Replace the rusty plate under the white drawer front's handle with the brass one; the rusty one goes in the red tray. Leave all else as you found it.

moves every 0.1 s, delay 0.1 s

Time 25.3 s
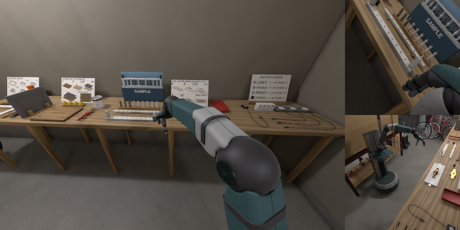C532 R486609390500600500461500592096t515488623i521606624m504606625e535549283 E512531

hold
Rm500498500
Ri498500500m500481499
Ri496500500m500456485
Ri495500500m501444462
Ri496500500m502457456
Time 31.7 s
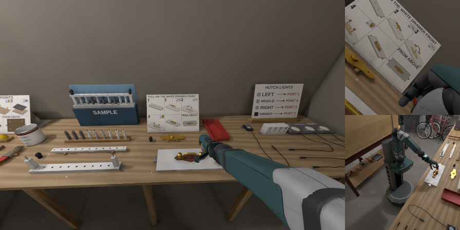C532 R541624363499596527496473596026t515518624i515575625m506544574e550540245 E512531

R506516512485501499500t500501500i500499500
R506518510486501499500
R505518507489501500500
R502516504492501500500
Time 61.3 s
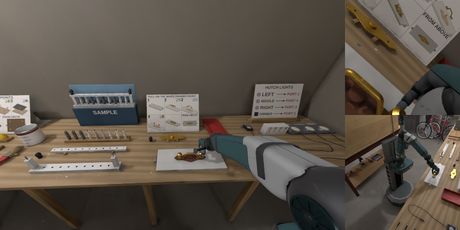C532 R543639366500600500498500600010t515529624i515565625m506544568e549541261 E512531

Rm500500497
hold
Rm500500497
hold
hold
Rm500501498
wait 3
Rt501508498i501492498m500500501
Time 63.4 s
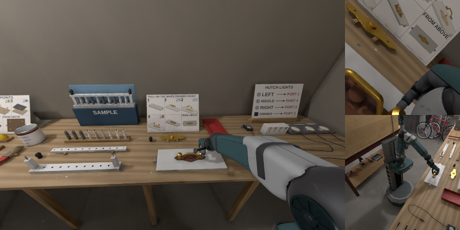C532 R543639366500600500498500600011t515529624i516565625m506544568e549541261 E512531

Rt497513497i503487497
Rt497514497i504487496m500500501
Rt497514497i505486496
Rt497516497i504486496
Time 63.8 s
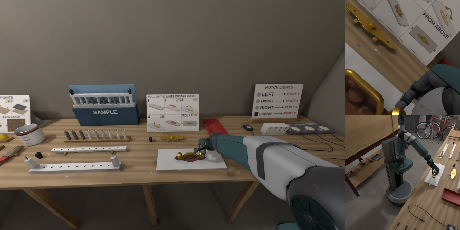C532 R543639366500600500498500600010t511529624i519564625m506544569e549541261 E512531

Rt498516497i503486496
Rt499517498i501485496
Ri500486496
Rt496504500i503497500
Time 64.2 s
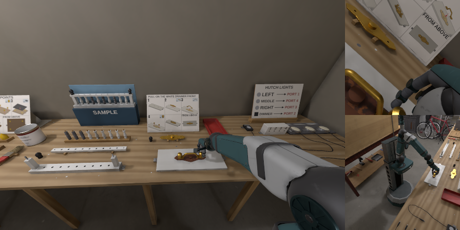C532 R543639366500600500498500600005t504533625i526560625m506544570e549541261 E512531

Rt495501500i504500500
Rt495499500i505502500
Rt498497499i501504499
Rt505494500i495507500
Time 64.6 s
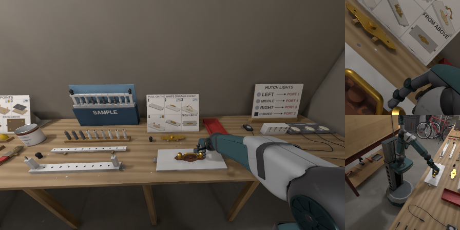C532 R543639366500600500498500600004t498533625i531560625m506544570e549541261 E512531

Rt512492500i488508500
Rt515493500i486506500
Rt512498499i490501499
Rt506505499i495494499
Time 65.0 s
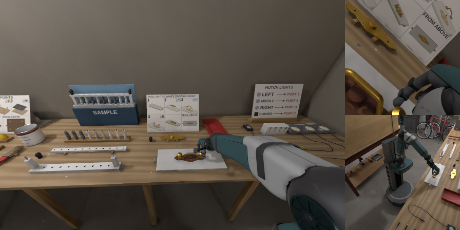C532 R543639366500600500498500600016t511526625i518569625m506544570e549541261 E512531

Rt503512498i499488498
Rt502514497i501486497
Rt498513497i502487497
Ri503487497
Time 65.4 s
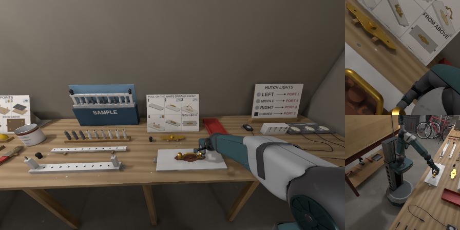C532 R543639366500600500498500600011t514529624i515565625m506544570e549541261 E512531

Rt497513497i504487497
Rt497514497i504487496
Rt497515497i504486496
Rt498516497i504486496
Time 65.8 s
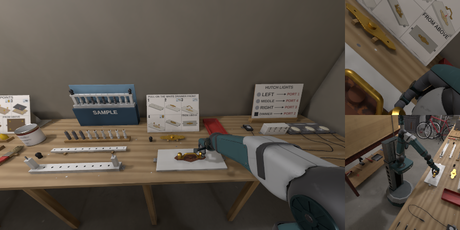C532 R543639366500600500498500600009t510529625i520563625m506544570e549541261 E512531

Rt499517497i503486496
Ri501486496
Rt502516498i498486496
Rt496501500i503500500
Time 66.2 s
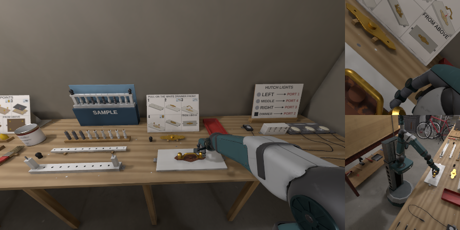C532 R543639366500600500498500600003t503534624i527559625m506544570e549541261 E512531

Rt495499500i504502500
Rt497497500i503504500
Rt502495500i498506500
Rt510492500i491508500
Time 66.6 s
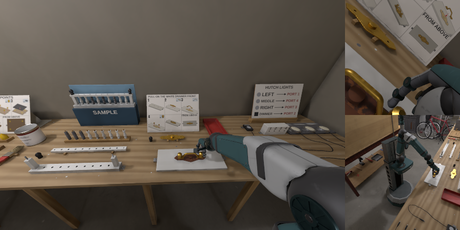C532 R543639366500600500498500600005t498533624i531561625m506544570e549541261 E512531

Rt514492500i486507500
Rt513496500i487504500
Rt508502499i493497499
Rt504510498i498490498
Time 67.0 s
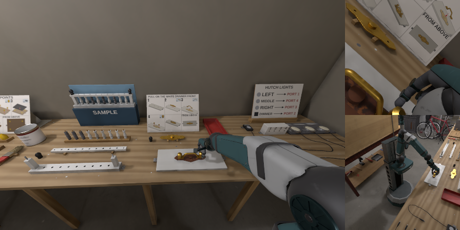C532 R543639366500600500498500600016t513526625i517569625m506544570e549541261 E512531

Rt502515497i501485497
Rt499513497i502487497
Rt498513497
Rt497513497i503487497
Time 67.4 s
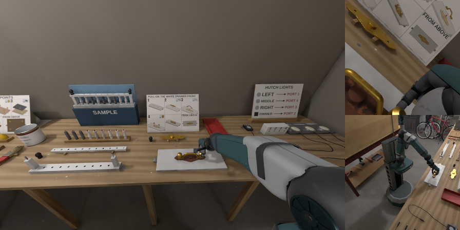C532 R543639366500600500498500600010t514529624i516565625m506544570e549541261 E512531

Rt497514497i504487497
Rt497515497i504487496
Rt497516497i504486496
Rt499516497i503486496
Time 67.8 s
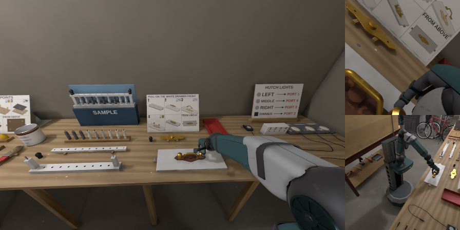C532 R543639366500600500498500600009t509530624i521563625m506544570e549541261 E512531

Rt500517497i502486496
Rt502516498i500486497
Rt496503500i503498500
Rt495500500i504501500
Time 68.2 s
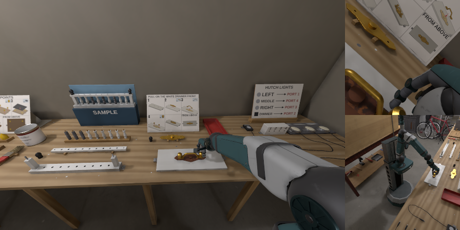C532 R543639366500600500498500600003t502534625i528559625m506544570e549541261 E512531

Rt495498500i503503500
Rt500496500i500505500
Rt507493500i494507500
Rt514492500i488508500
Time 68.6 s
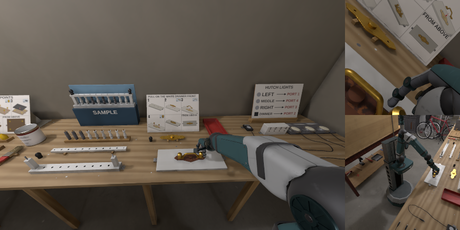C532 R543639366500600500498500600007t499532625i530563625m506544570e549541261 E512531

Rt514493500i486506500
Rt510499499i490500499
Rt505507498i496492498
Rt502514497i500486497
